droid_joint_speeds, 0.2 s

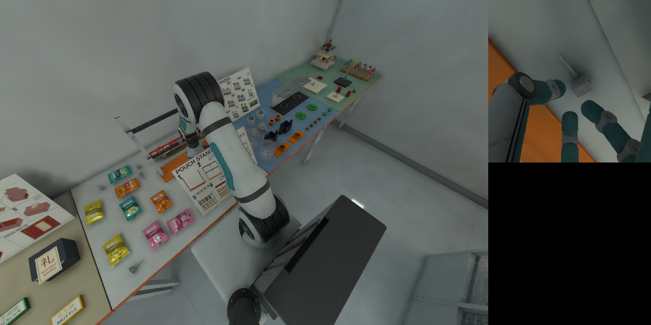R joints 6 43 102 -1 36 -100, 588 -55 67, -2 -1 -100, -8 100 -1, 25, tips 0 -20 147, 113 -36 129, 12 17 147, -12 17 147, -112 -36 130. Torso joints 708. Base. Camera -4 137 863, 42 -39 -82, -68 -73 0

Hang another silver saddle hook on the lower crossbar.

[0.00, 0.03, 0.01, 0.07, -0.08, 0.15, 0.84, 0.000, 0.000, 0.000, 0.000, 0.000, 0.000, 0.000, 0.000, 0.000, 0.000, 0.000, 0.000, 0.000, 0.000, 0.000, 0.000, 0.000, 0.000, 0.00]
